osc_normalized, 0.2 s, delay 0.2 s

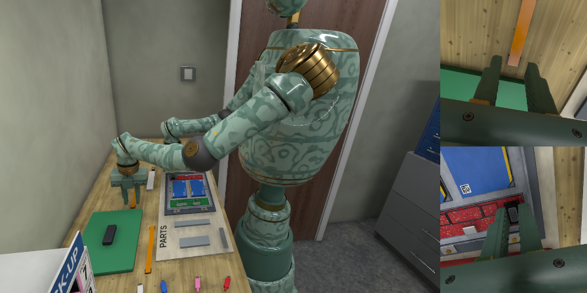R 411 -60 35, 0 0 -100, 97 23 0, 13. L 517 125 31, 1 0 -100, -97 -23 0, 28. Base. Camera 215 784 549, 1 -92 -40, -100 -3 6

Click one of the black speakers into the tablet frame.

[0.005, 0.000, 0.012, 0.000, 0.000, 0.000, 0.88, 0.000, -0.002, -0.057, 0.000, 0.000, 0.000, 0.49, 0.000, 0.000, 0.000]
